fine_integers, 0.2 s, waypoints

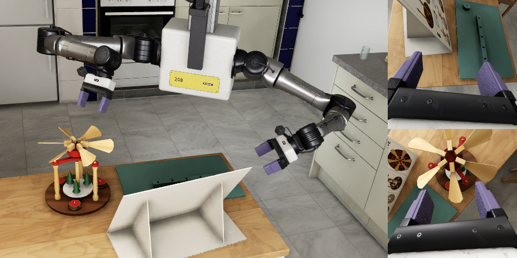R 503 -282 320, 56 -13 -82, -22 -97 0, 73. L 485 322 212, 27 -79 -55, -93 -35 5, 94. Base. Camera 1898 264 1101, -86 -12 -50, -18 98 9
50296,-28193,31991,29128,-3291,9271,7269,48518,32248,21182,19476,-13130,10154,9400,0,0,0

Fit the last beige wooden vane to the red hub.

50260,-28249,31982,29125,-3277,9154,8986,48525,32256,21206,19476,-13132,10155,9400,12,10,0
